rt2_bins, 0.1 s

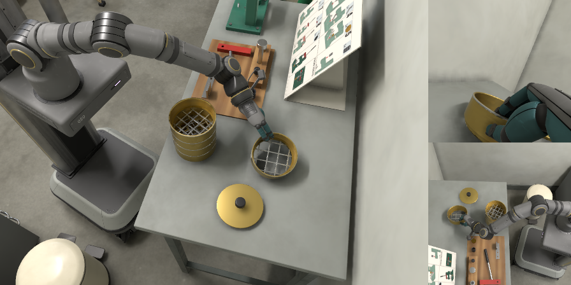R 679 200 59, 57 8 -82, 60 -72 34, 0, tips 14 33 104, 17 46 105, 3 44 104. Base. Camera 836 -308 882, -29 42 -86, 84 54 -2

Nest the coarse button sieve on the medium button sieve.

0 124 128 145 128 128 125 255 128 128 128 128 127 128 128 128 128 128 128 128
